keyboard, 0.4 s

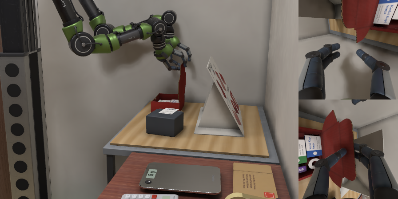R 154 243 1705, 75 61 26, 65 -74 -15, 11, tips 0 -13 146, 12 17 147, -12 15 147. L 179 238 1836, 59 80 -8, -77 59 22, 40, tips 0 29 146, 12 -28 146, -12 -28 147. Base. Camera 468, 0 23 97, 100 0 0

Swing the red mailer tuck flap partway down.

R> x2 thumb 0 -4 0 index 0 2 0 middle 0 -6 0
